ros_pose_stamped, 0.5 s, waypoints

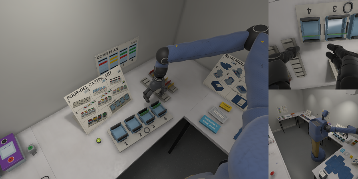R 659 -356 122, -1 1 -100, 12 99 1, 88, tips 0 -56 177, 15 55 178, -15 55 178. Base. Camera 196 169 1001, 51 -38 -77, -55 -83 5
pose: {position: {x: 0.6591, y: -0.3564, z: 0.1225}, orientation: {x: -0.060, y: -0.998, z: -0.004, w: 0.007}}
gripper: {position: 0.0883}
thumb: {thumb_x: 0.0000, thumb_y: -0.0558, thumb_z: 0.1765}
index: {index_x: 0.0152, index_y: 0.0548, index_z: 0.1779}
middle: {middle_x: -0.0152, middle_y: 0.0551, middle_z: 0.1782}
base: {forward: 0.0000, left: 0.0000, turn_left: 0.000}

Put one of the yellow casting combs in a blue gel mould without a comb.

pose: {position: {x: 0.7161, y: -0.5404, z: 0.1209}, orientation: {x: -0.025, y: -1.000, z: 0.002, w: 0.001}}
gripper: {position: 0.0885}
thumb: {thumb_x: 0.0000, thumb_y: -0.0568, thumb_z: 0.1765}
index: {index_x: 0.0152, index_y: 0.0549, index_z: 0.1778}
middle: {middle_x: -0.0152, middle_y: 0.0547, middle_z: 0.1782}
base: {forward: -0.0001, left: 0.0000, turn_left: 0.000}
